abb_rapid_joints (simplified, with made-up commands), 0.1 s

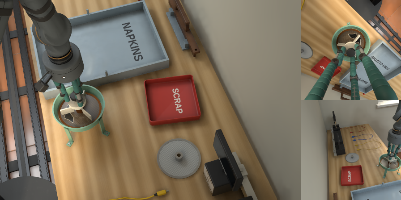R joints 36 -75 35 137 -2 10 -44, 390 72 160, 0 0 -100, -99 17 0, 37. Torso joints 867. Camera 452 -657 1187, 12 53 -84, 96 -28 -4
MoveAbsJ [36.0,-75.0,34.6,136.7,-2.3,10.2,-44.2], v10, fine, tool0;
g_MoveTo 36.6;
Set_torso [866.9];

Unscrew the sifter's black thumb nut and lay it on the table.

MoveAbsJ [36.3,-75.1,34.1,136.9,-1.8,10.5,-15.4], v20, fine, tool0;
Set_torso [864.8];
